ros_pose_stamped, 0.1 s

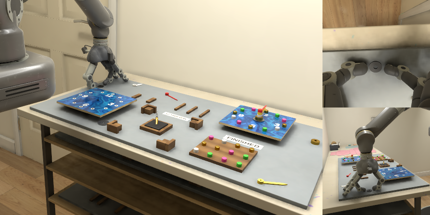R 692 359 15, 0 0 -100, 100 1 0, 32, tips 0 -30 158, 30 123 158, 0 26 160, -30 123 158. Base. Camera -285 -695 487, 75 56 -36, 61 -79 6
pose: {position: {x: 0.6918, y: 0.3591, z: 0.0152}, orientation: {x: -0.704, y: -0.710, z: -0.001, w: 0.002}}
gripper: {position: 0.0324}
thumb: {thumb_x: 0.0000, thumb_y: -0.0296, thumb_z: 0.1577}
index: {index_x: 0.0303, index_y: 0.1235, index_z: 0.1582}
middle: {middle_x: 0.0000, middle_y: 0.0262, middle_z: 0.1596}
ring: {ring_x: -0.0303, ring_y: 0.1235, ring_z: 0.1582}
base: {forward: 0.0000, left: 0.0000, turn_left: 0.000}

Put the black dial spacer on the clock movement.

pose: {position: {x: 0.6925, y: 0.3587, z: 0.0131}, orientation: {x: -0.703, y: -0.711, z: -0.002, w: 0.001}}
gripper: {position: 0.0130}
thumb: {thumb_x: 0.0000, thumb_y: -0.0176, thumb_z: 0.1577}
index: {index_x: 0.0303, index_y: 0.1254, index_z: 0.1568}
middle: {middle_x: 0.0000, middle_y: 0.0152, middle_z: 0.1596}
ring: {ring_x: -0.0303, ring_y: 0.1254, ring_z: 0.1568}
